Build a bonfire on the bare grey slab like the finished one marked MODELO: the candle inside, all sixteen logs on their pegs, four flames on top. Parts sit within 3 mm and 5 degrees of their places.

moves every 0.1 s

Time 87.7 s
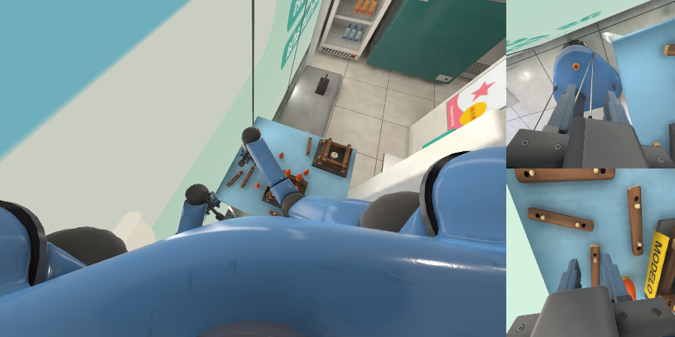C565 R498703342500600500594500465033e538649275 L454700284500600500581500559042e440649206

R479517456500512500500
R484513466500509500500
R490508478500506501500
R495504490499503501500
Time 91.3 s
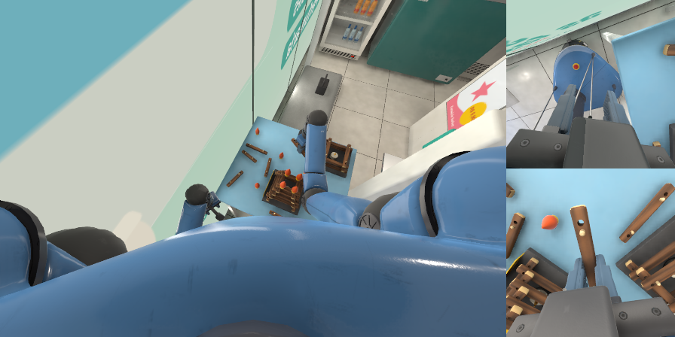C565 R566693357499600500585501553017e556649279 L454700284500600500581500559042e440649206

R557499491500479499500
R556499488500479499500
R555499484500479499500
R553499481500479499500
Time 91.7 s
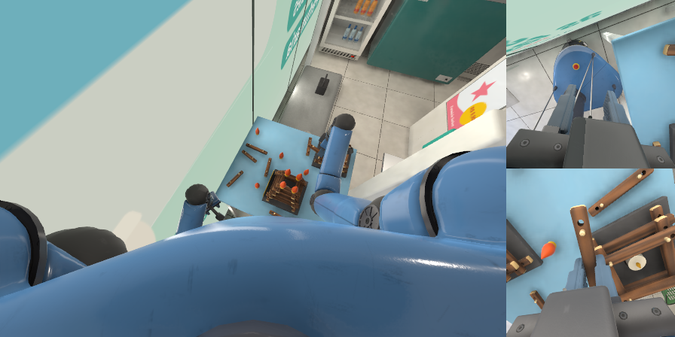C565 R591692351500600500563500578017e563649278 L454700284500600500581500559042e440649206

R549501480500480500500
R543504480500482500500
R532504484500487499500
R520503490500491499500
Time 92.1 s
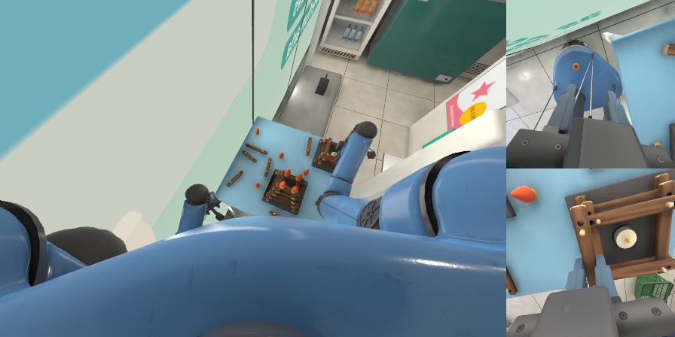C565 R608694343500600500543500590017e568649276 L454700284500600500581500559042e440649206

R509501495
hold
hold
hold
